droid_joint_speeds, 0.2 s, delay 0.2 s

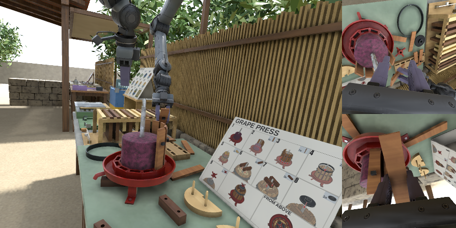R joints 31 49 -119 96 5 -4 20, 133 -138 218, 0 62 -78, -100 0 0, 33. L joints 46 27 -88 108 -54 -34 -32, 291 -33 380, 0 -41 -91, -1 -91 41, 40. Torso joints 787. Base. Camera 228 695 396, -15 -97 -18, -99 14 9

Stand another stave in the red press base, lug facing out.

[0.25, -0.16, 0.09, -0.31, -0.02, 0.71, 0.28, 1.00, 0.00, 0.00, 0.00, 0.00, 0.00, 0.00, 0.00, 0.58, 0.000, 0.000, 0.000, 0.00]
